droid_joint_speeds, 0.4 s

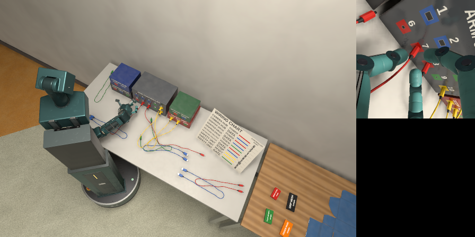R joints 76 -6 122 49 -102 25, 315 -318 907, 64 -58 -51, -39 -81 43, 25, tips 0 -21 152, 18 11 153, -18 10 153. Torso joints 680. Base. Camera -630 -333 2449, 44 -17 -88, -21 -97 8

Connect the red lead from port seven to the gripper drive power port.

[-0.72, -0.34, 0.11, -0.35, 0.65, 0.49, 0.83, 0.000, 0.000, 0.000, 0.000, 0.000, 0.000, 0.000, 0.000, 0.000, 0.000, 0.000, 0.000, 0.000]
